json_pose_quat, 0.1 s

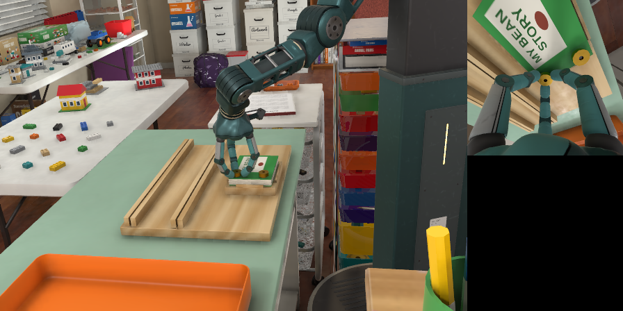R -30 468 841, 0 0 -100, -100 4 0, 20, tips 0 -18 152, 17 10 153, -15 9 152. Base. Camera -1093 686 1340, 90 -18 -39, -23 -97 -8
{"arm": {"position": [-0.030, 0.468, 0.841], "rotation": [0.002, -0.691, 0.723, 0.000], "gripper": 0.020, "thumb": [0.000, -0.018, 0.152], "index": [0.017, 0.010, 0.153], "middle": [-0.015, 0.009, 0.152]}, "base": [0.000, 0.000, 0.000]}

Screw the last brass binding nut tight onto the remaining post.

{"arm": {"position": [-0.030, 0.468, 0.842], "rotation": [0.000, -0.748, 0.663, 0.000], "gripper": 0.022, "thumb": [0.000, -0.019, 0.152], "index": [0.017, 0.009, 0.152], "middle": [-0.016, 0.009, 0.152]}}
